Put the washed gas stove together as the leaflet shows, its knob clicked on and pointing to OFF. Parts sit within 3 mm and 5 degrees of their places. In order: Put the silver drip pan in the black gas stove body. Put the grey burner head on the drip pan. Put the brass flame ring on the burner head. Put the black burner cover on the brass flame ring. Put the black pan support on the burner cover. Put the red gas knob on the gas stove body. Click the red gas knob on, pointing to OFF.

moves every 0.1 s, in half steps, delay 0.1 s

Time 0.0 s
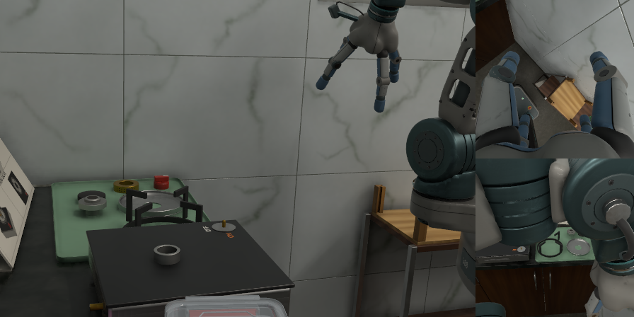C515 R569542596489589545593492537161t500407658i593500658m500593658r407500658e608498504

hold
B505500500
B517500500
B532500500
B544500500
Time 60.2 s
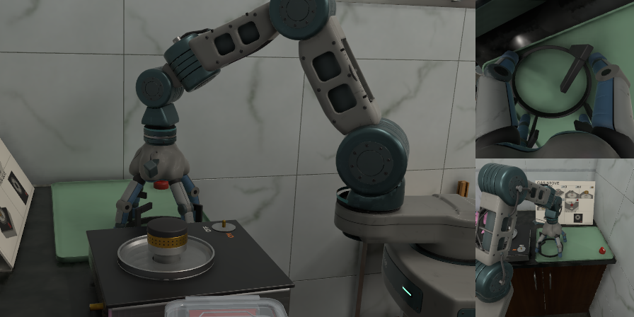C515 R468606528501600500433501574161t500405656i591500658m500590657r409500658e526504510

R496506505t500507503
Rt500508503
Rt500509503
hold
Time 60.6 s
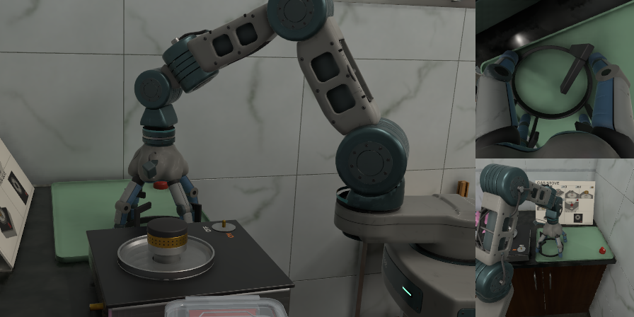C515 R467607529501600499433502574161t500405656i591500658m500590657r410500658e525504511

Rt500510504
R496496505t500510504
R498488503t500511504
R498472503504500505500
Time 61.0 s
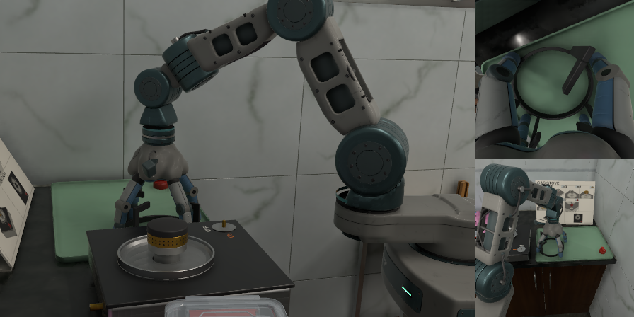C515 R467606529501600499433501574160t500412659i591500658m500590657r410500658e526504511

R500456500501500508500
R501444498500500513500t500501500
R503438500499500517500t500495498
R503442500500500520500t500493498
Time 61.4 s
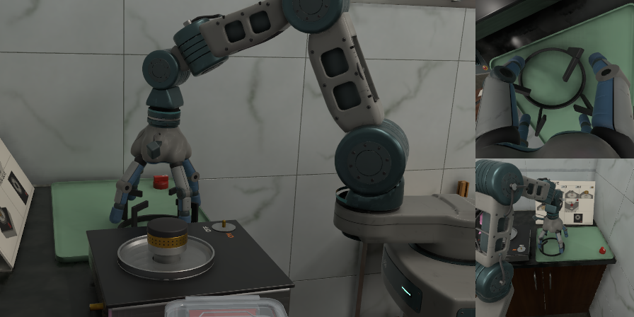C515 R467594529492600500433494574156t500415659i591500658m500590657r410500658e535500508

R503450500500500520500t500494498
R500464500499500514500
R500478500500500510500
R500490500
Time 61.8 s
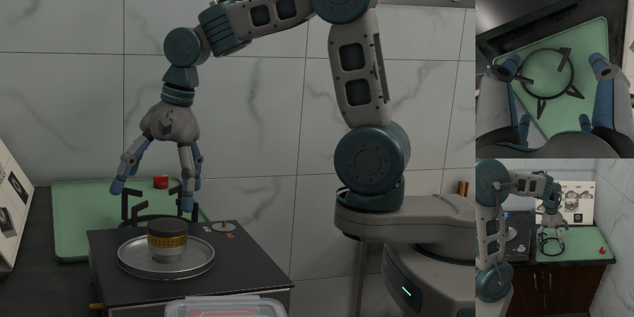C515 R467586529480598500434487574161t500410657i591500658m500590657r410500658e543497506

R500496500
hold
hold
hold
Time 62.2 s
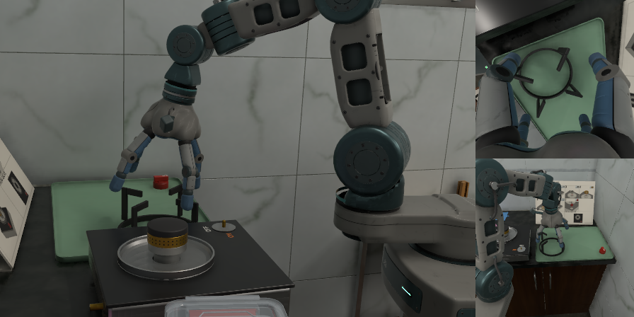C515 R467586529480598500434486574161t500409657i591500658m500590657r410500658e544496506

R501506498
R502512497498500499500
R502524497499500492500
R501534498501500486500
R497544498502500478500
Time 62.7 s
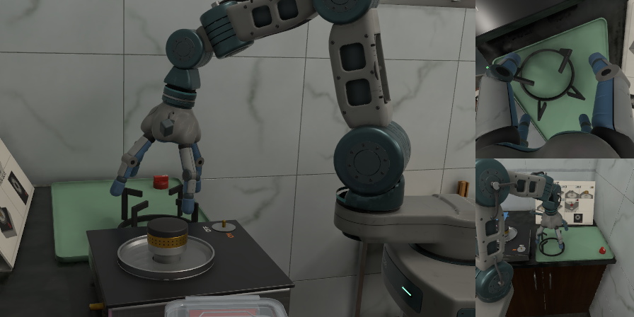C515 R468589529484599499434489574161t500409657i591500658m500590657r410500658e540498507

R496546499501500476500
R496550502500500480500
R499548502500500487500
R500540500
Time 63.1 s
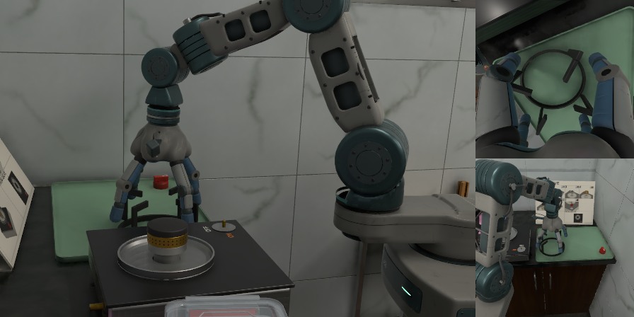C515 R467600529499600500433499574161t500409657i591500658m500590657r410500658e529502510

R500532500
R499522502
R499514502
R498508503
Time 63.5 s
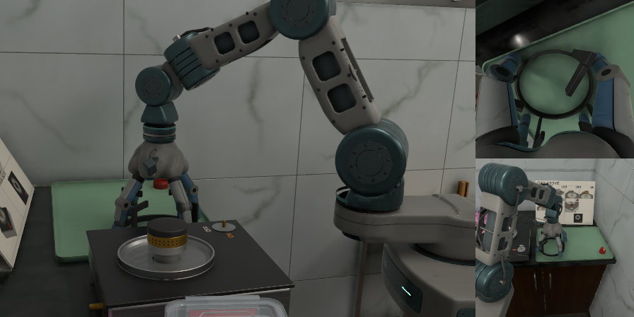C515 R467606529500600500433500574161t500409657i591500658m500590657r410500658e526504510

hold
hold
R500500500
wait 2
Rt500512500i488500500m500488500r511500500
hold
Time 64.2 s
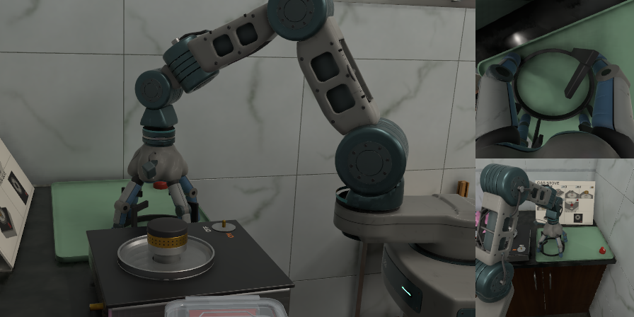C515 R467607529500600500433500574159t500411657i589500658m500588658r412500658e526504511

Rt500499500i489500500m500488500r511500500
Rt500500501i499500500m500499500r500500501
Rt500513503i484500504m500485504r515500504
Rt500526503i468500504m500468504r532500504
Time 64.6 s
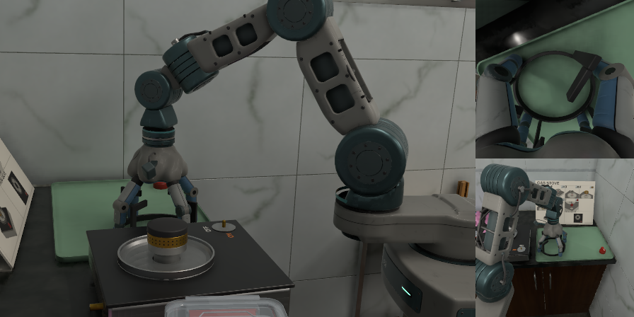C515 R467607529500600500433500574149t500415658i584500657m500582657r416500658e526504511

Rt500531502i455500502m500456501r545500501
Rm500456500
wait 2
R500498500
R500492500
R498478499
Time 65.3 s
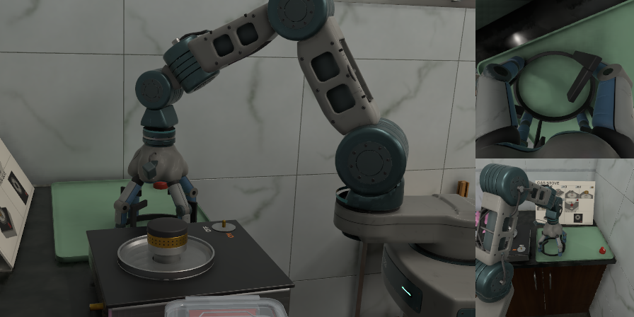C515 R467607529500600500433500574145t500417657i582500658m500581658r418500658e526504511

R501460496
R503438487
R504420478
R505412464
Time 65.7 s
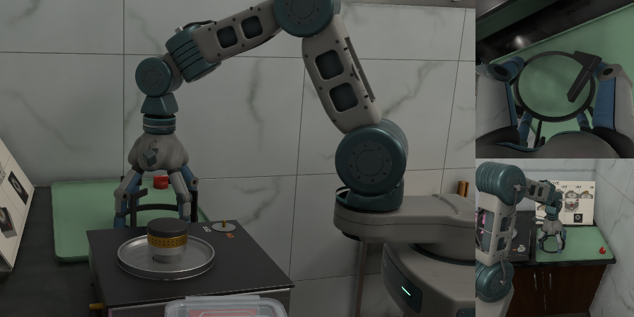C515 R467597527500600500433500574145t500417657i582500658m500581658r418500658e531501508

R510412452i456501502r543501501
R511418437i456501502r543501501
R513426429i457502501r543502501
R514436420t500530502i457502501r543502501
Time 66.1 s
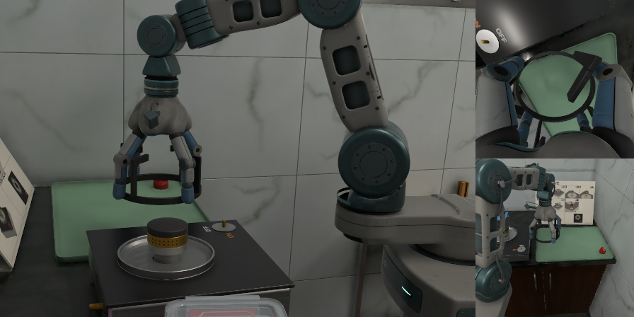C515 R469579516499600500433500574145t500417657i582500658m500581658r418500658e539498501

R515446413i457502501r543502501
R515456405i457502501r543502501
R516466401i457502501r543502501
R516476401i457502501r543502501
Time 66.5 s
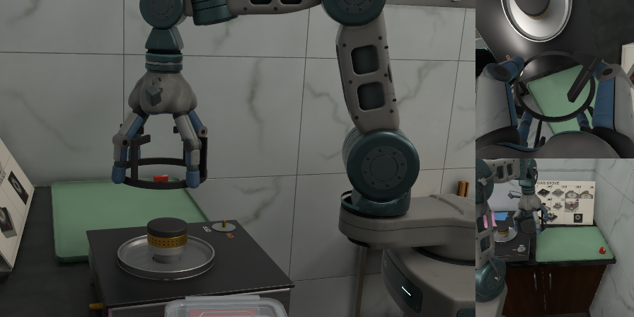C515 R472568497500600500433500574145t500417657i582500658m500581658r418500658e545496493

R517488400i457502501r543502501
R519504401i457502501r543502501
R518518405i457503501r543503501
R514536417i457503501r543503501
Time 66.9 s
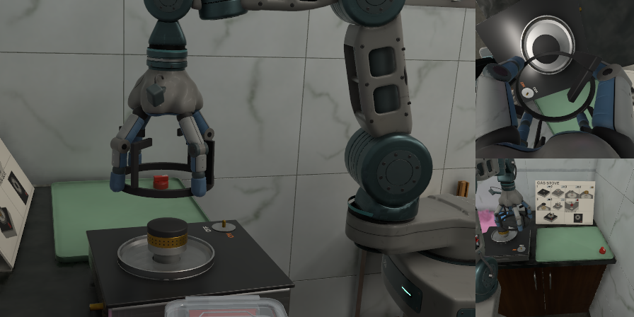C515 R476568476500600500433500574145t500417657i582500658m500581658r418500658e547496484

R512550433i457503501r543503501
R508556453i457503501r543503501
R507550472i457503501r543503501
R503538487i457503501r543503501
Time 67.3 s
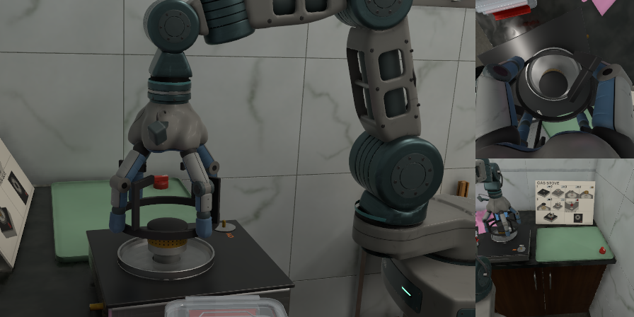C515 R478578463500600500433500574145t500417657i582500658m500581658r418500658e546497479

R501524496t500530503i457503501r543503501
R502512501i457503501r543503501
R500506503i457504501r543504501
Ri457504501r543504501
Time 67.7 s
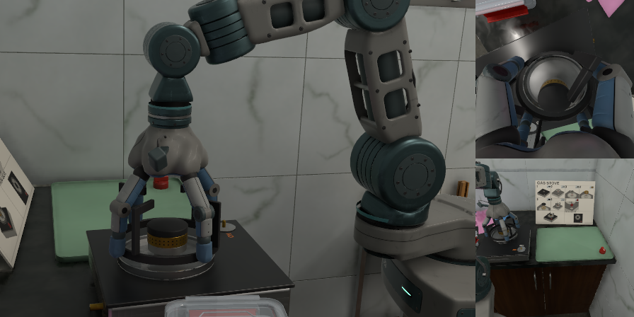C515 R478584461500600500433500574145t500417657i582500658m500581658r418500658e545497479

Ri457504501r543504501
Ri457504501r543504501
Ri457504501r543504501
R500498500i457504501r543504501
R500502500i457504501r543504501
R500506500i457504501r543504501
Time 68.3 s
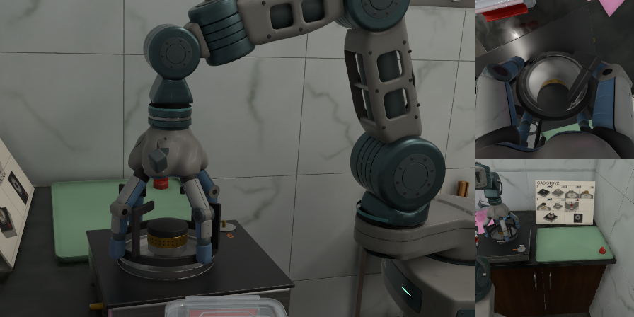C515 R478584462500600500433500574145t500417657i582500658m500581658r418500658e545498479

R500508500i458504501r543504501
R500510500i458504501r543504501
R500510500i458504501r543505501
R500510500i458505501r543505501
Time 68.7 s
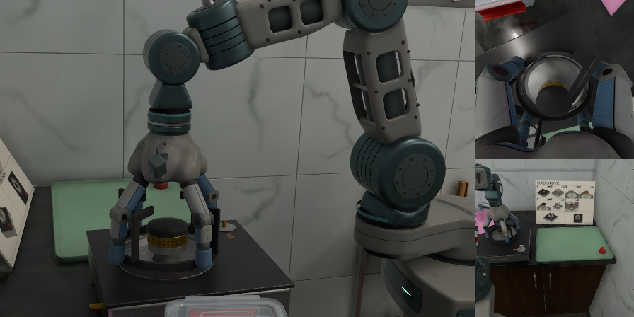C515 R478586462500600500433500574145t500417657i582500658m500581658r418500658e544498479

R500510500i458505501r543505501
R500512500i458505501r543505501
R502510501i458505501r543505501
R502506501i458505501r543505501
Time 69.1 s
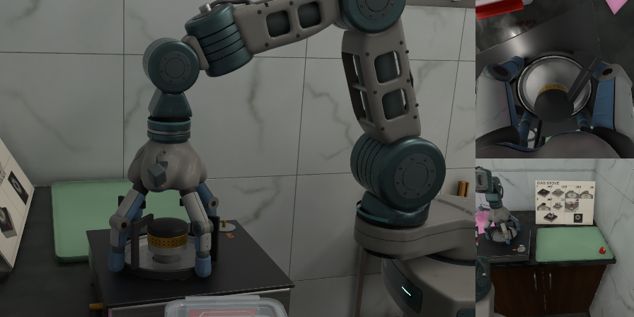C515 R478589461500600500433500574145t500417657i582500658m500581658r418500658e543498479

R500502500i458505501r543505501
Ri458505501r543505501
Ri458505501r543505501
Ri458505501r543505501
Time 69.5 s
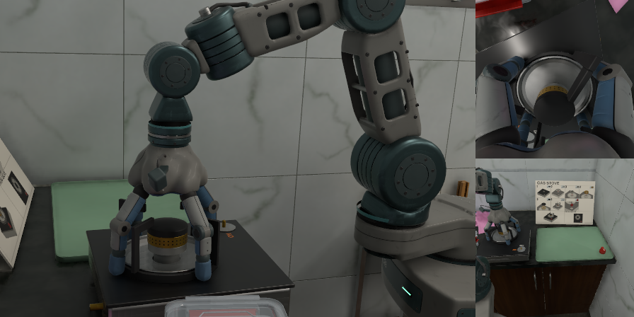C515 R478590461499600500433500574146t500417657i583500658m500581658r418500658e543498478

R500502500t500523503i468504502m500467502r532504502
Rt500508502i489501502m500489502r511501502
Rt500499500i501500500m500501500r499500500
Rt500497500i503500500m500503500r497500500
Rt500495500i505500500m500505500r495500500
Rt500492501i509500500m500510500r491500500
Rt500492500m500509500r490500499
Rt500496500i505500500r491500499
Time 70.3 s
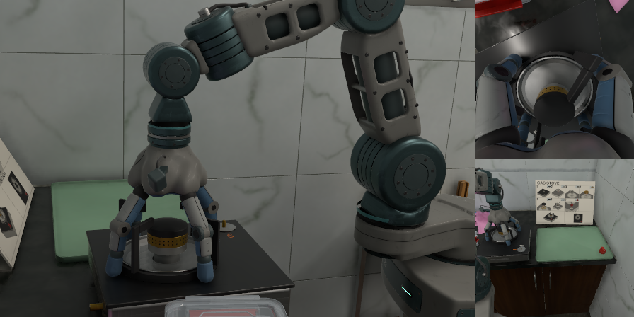C515 R478590461500600500433500574161t500409658i591500658m500590658r410500658e543498478

Rm500502500r494500499
R499496502r501500500
R499490502
R500484500
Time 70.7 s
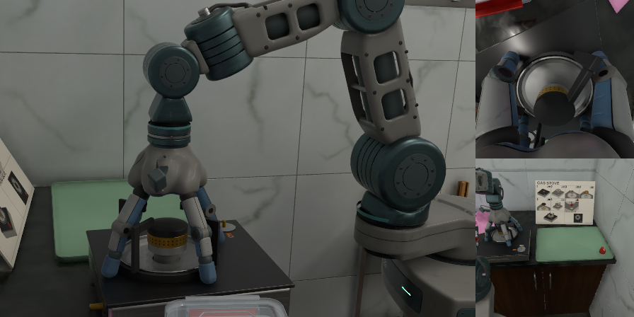C515 R478590462500600500433500574161t500407657i594500658m500594658r404500657e543498479

R502480501
R502486501
R500494500
hold
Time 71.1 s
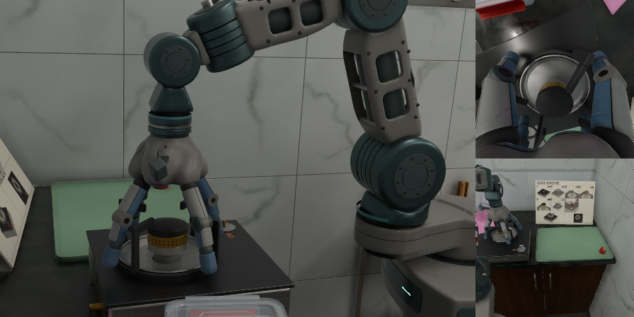C515 R478586462500600500433500574161t500407657i594500658m500594658r406500657e544498479

hold
R500494500t500506500i494500500m500494500r506500500
R500484500t500512500i488500500m500488500r512500500
R500464500t500512500r512500500
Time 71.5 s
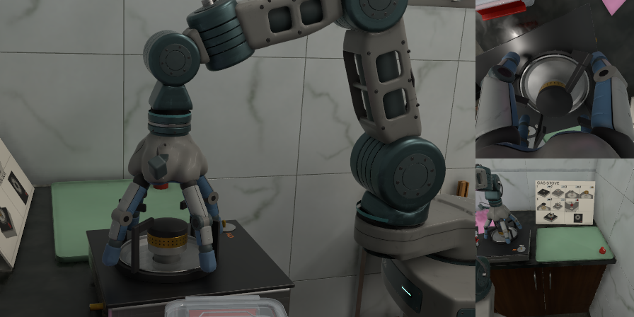C515 R478585462500600500433500574157t500413658i588500658m500589658r411500658e545498479

R500446500500502500500t500511499i490500499m500490499r511500499
R498424503498502503500t500511500i490500500m500490500r511500500
R498410506495504506500t500512500i489500500m500489500r511500500
R495406514493510509500t500512500i489500500m500489500r512500500
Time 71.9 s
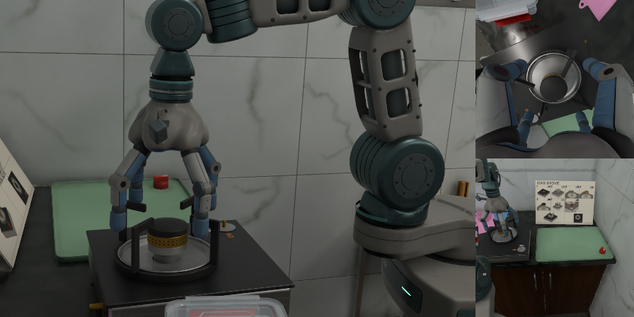C515 R478570462497600498434499575130t500427658i576500658m500576658r425500658e549496481

R490412520490518513500t500512500i489500500m500489500r512500500
R483426528488524516500t500512500i489500500m500489500r512500500
R479440534488528516500t500512500i489500500m500489500r512500500
R476452540488532516500t500512500i489500500m500489500r512500500
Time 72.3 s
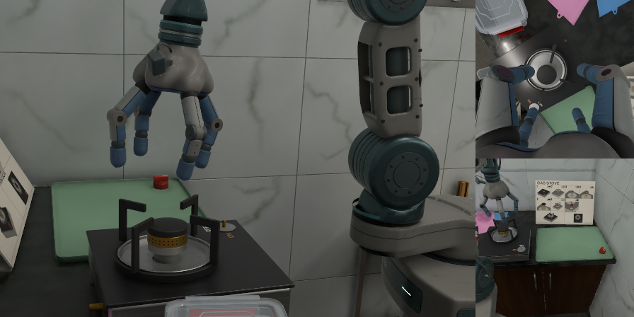C515 R474553467485599492448499585102t500442658i563500658m500563658r439500658e554495486

R474460543489532514500t500512500i489500500m500489500r512500500
R475468549489534514500t500512500i488500500m500488500r512500500
R473474550489534514500t500512500i488500500m500488500r512500500
R474480553491534515500t500512500i488500500m500488500r512500500e516500505
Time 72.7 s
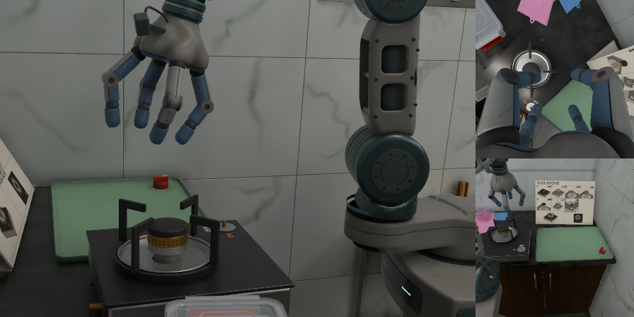C515 R468546477472595489470502596074t500457658i550500658m500550658r452500658e556495491

R475484554492532517500t500512500i487500500m500487500r513500500e520500498
R478488554492532517500t500512500i487500500m500487500r513500500
R477490556492534517500t500513500i487500500m500487500r513500500
R477494558492534517500t500506500i487500500m500487500r513500500
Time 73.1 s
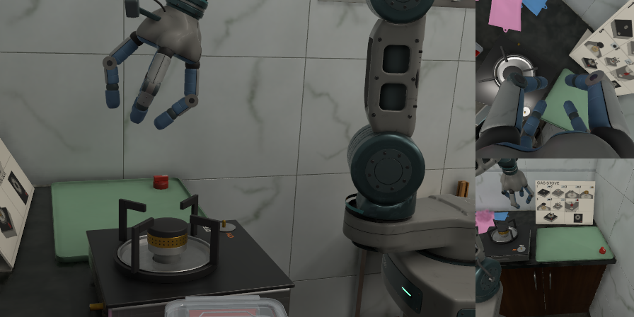C515 R463543489459591492494506600045t500472658i535500658m500535658r467500658e560495491

R480496558494534518500t500505500i487500500m500487500r506500500
R482498559495534519500i494500500m500493500r506500500
R482500559496532518500t500502499i498500499m500498499r502500499
R483504561496532518500t500505498i494500497m500494497r509500497
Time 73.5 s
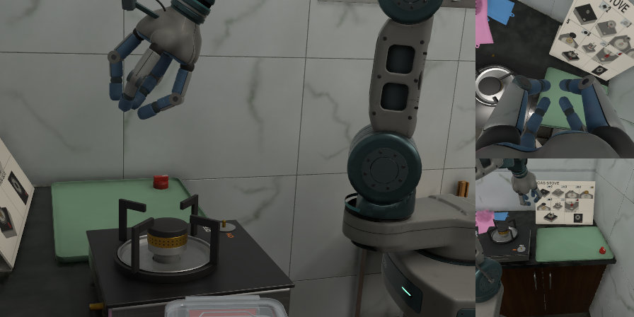C515 R458542502446584500518512598029t500477658i525500658m500525658r475500658e564495490

R482506562495534519500t500501500i498500500m500498500r502500500
R485506562497534520500i498500500m500498500
R488508561498534519500t500498501
R488512561498532519500
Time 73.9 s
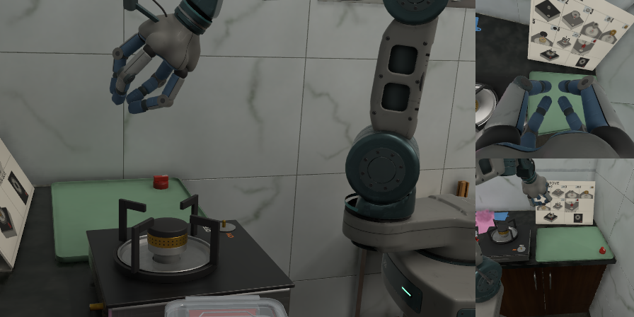C515 R455543516437576512539519590026t500478657i523500657m500523657r478500657e566495490

R489514563498532522500
R489514563500532520500
R489514563500532520500
R491518564500534520500
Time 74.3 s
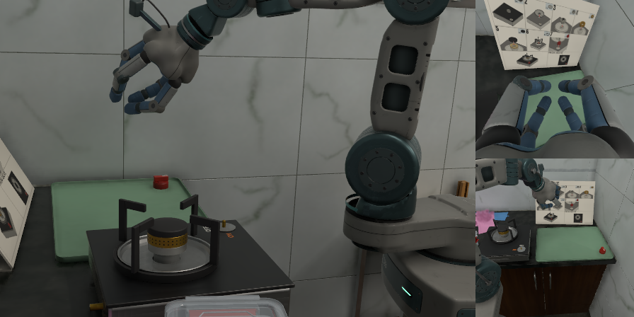C515 R452546530431567526556527579027t500477658i523500657m500523657r478500658e565495489

R494520566500534520500
R496522568499534517500
R495524572497534513500
R493526573497536510500
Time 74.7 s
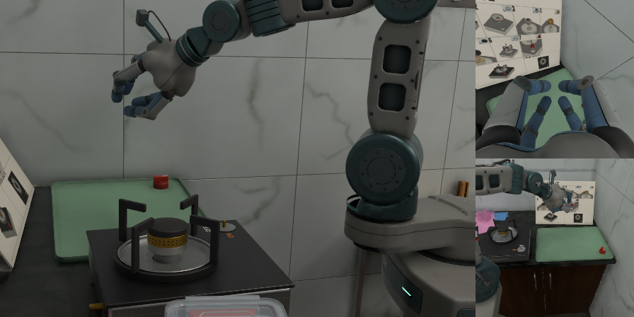C515 R451550545432559543570536562027t500477658i523500657m500523657r478500658e560495490

R496526573495538509500
R499528573494538508500
R501530577494536508500
R503532578494536508500
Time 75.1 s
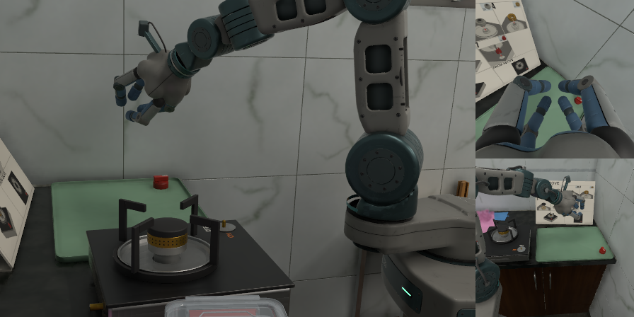C515 R451556562442557558581543540027t500477658i523500657m500523657r478500658e550496495

R505534575495538506500
R507536572495538506500
R509538570492536507500
R509536570491536505500
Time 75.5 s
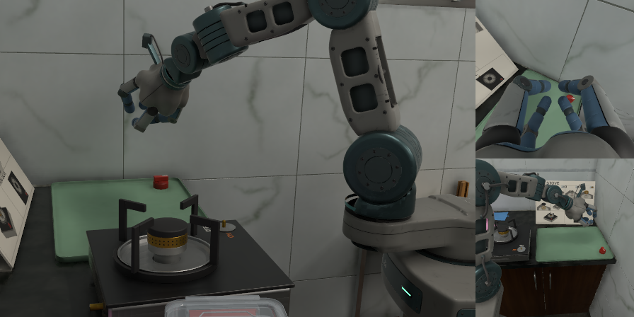C515 R453564578457558569587548514027t500477658i523500657m500523657r478500658e538499501

R510536566489534504500
R510538561485532503500
R513540558482532501500
R514542557480532500500
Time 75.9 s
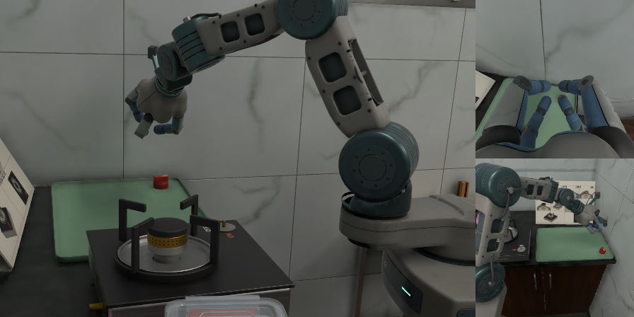C515 R456572592473565571586550487027t500477658i523500657m500523657r478500658e528505509

R512548553480530500500
R513554548480524500500
R514558541480518500500
R511554529484512501500
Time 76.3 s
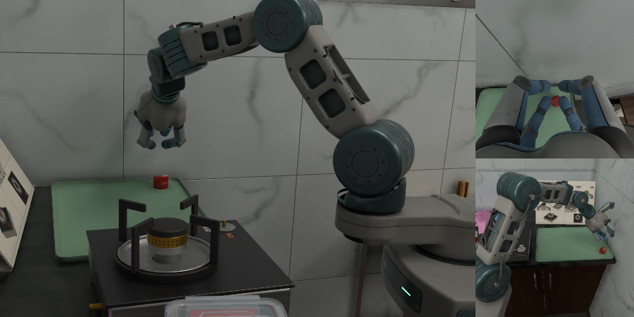C515 R459584602486576564581546463027t500477658i523500657m500523657r478500658e520511520

R506546518490508500500
R504530508
R499514502497500500500
R500506500
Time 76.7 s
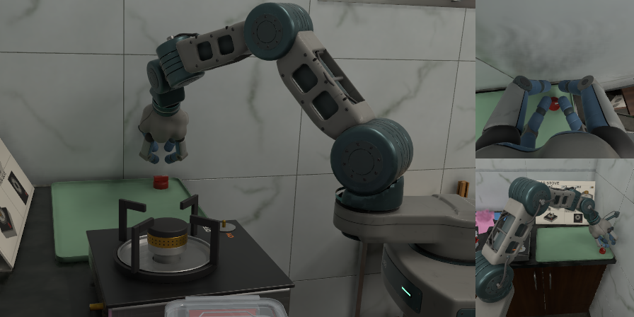C515 R460591604489579561580543458027t500477658i523500657m500523657r478500658e518514524

hold
hold
hold
Rt500501500i499500500m500506499r494500499
hold
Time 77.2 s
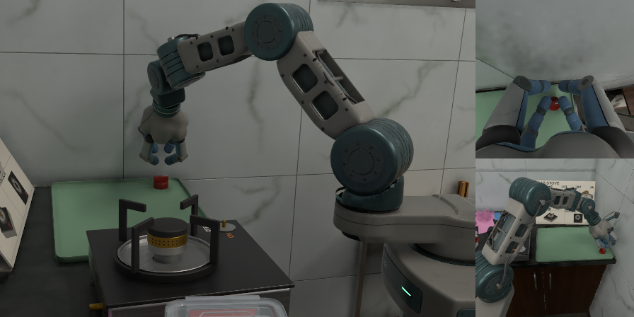C515 R460591604488579560580543458027t500477658i523500657m500523657r477500658e518514524

Rm500506499r494500499
Rm500508500r493500500
Rm500509501r492500500
Rm500510501r491500500
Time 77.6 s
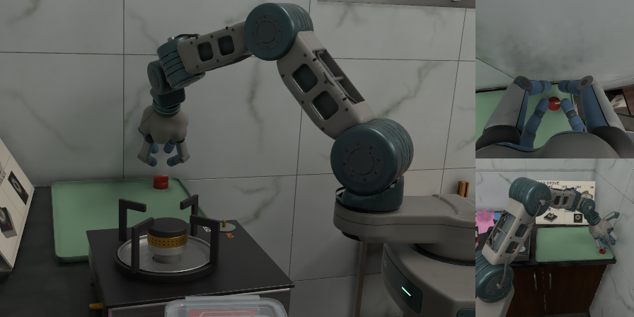C515 R460591604488579560580543458035t500478658i522500657m500532657r468500657e518514524

Rm500510501r491500501
Rm500508501r491500501
Rm500505500
Rr496500500
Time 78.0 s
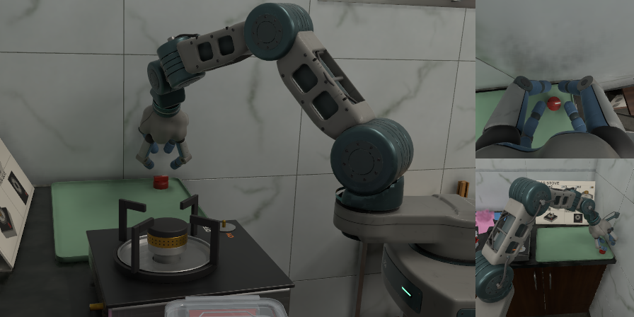C515 R460591604488579560580543458045t500478658i522500657m500542658r459500658e518514524

hold
hold
R500508500
R500518500
R499534502
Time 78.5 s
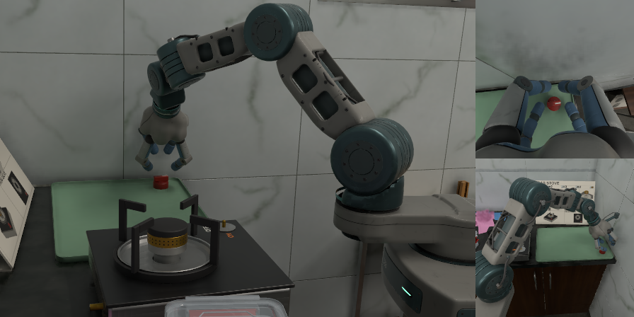C515 R460593604488579560580543458046t500478658i522500657m500543657r457500657e518514524

R497542500
R499540502
R500530500
R500520500
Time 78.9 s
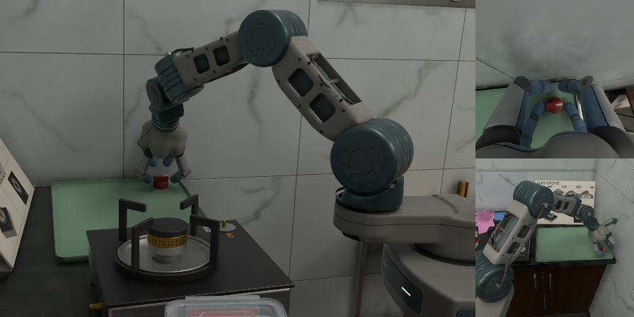C515 R460601605489579560580543458046t500478658i522500657m500543657r457500657e516517526

R498510499
hold
R500502500m500501500
Rm500502501r499500501
Rr498500501
Rm500494501r507500501
Rm500495502r506500502
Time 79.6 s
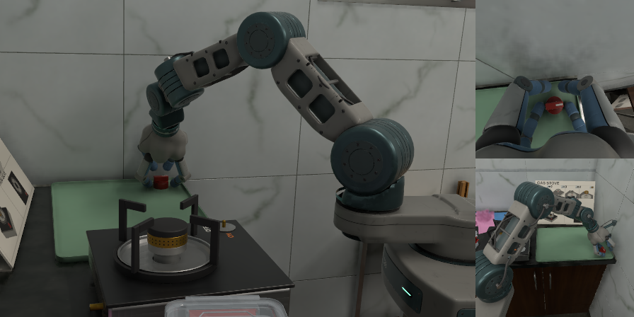C515 R460602604488579560580544458045t500478658i522500657m500542658r458500658e515518526

Rm500494502
Rm500494501r508500500
Rm500491499r511500498
Rm500488497r514500496
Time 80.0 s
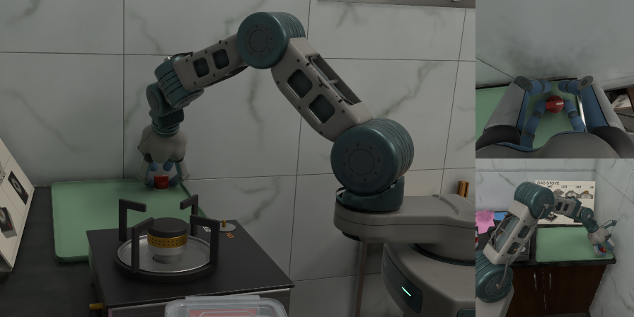C515 R460602604489579560580543458039t500478658i522500657m500536660r465500659e515518526

Rm500487496
Rr510500496
Rr509500496
Rr507500497
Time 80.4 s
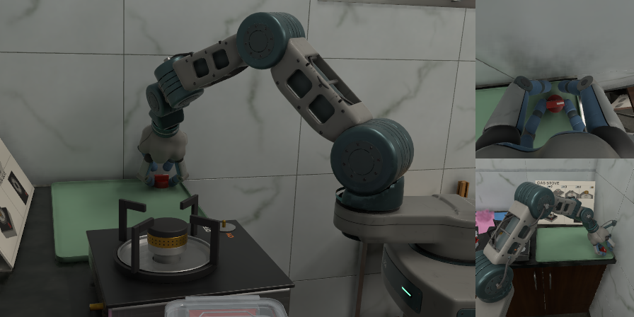C515 R460602605489579560580543458038t500478658i522500657m500535659r466500659e515518526

hold
Rr508500497
hold
hold
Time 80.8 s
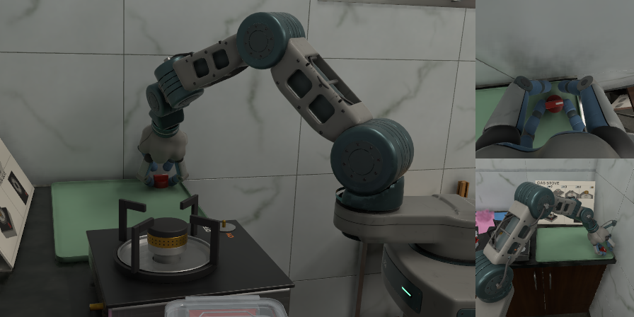C515 R460602605488579560580543458037t500478658i522500657m500534659r464500658e515518526

R500496500
R501490498500498500500
R501480496500492500500
R501470493500486500500
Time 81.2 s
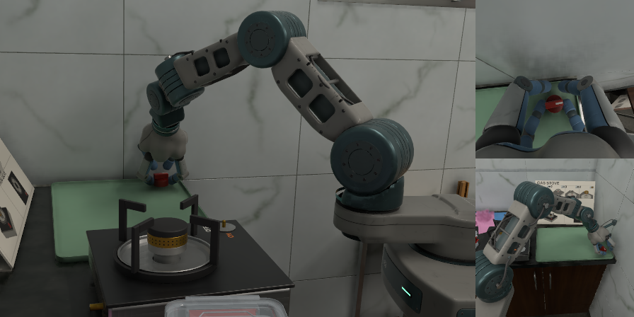C515 R460600604487579560581544460037t500478658i522500657m500534659r464500658e517516525

R503464487500478500500
R505462484500472500500
R506468479500466500500
R504474475500464500500
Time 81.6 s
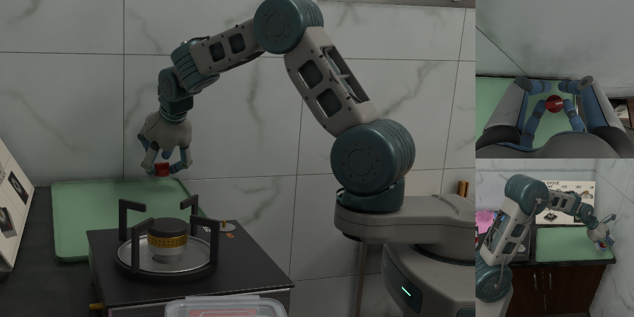C515 R460593601475579557587544478037t500478658i522500657m500534659r464500658e525509523

R502482474498462499500
R504488472498462499500
R505492474499462502500
R505496474499462502500
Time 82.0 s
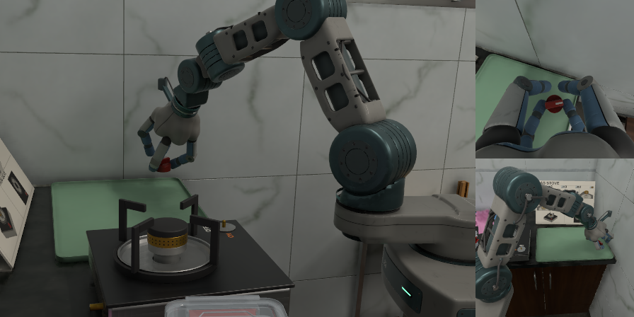C515 R460590594461579548590543503037t500478658i522500657m500534659r464500658e533504521

R505500474497462500500
R502502474498462499500
R504508475500462500500
R504512472499462502500
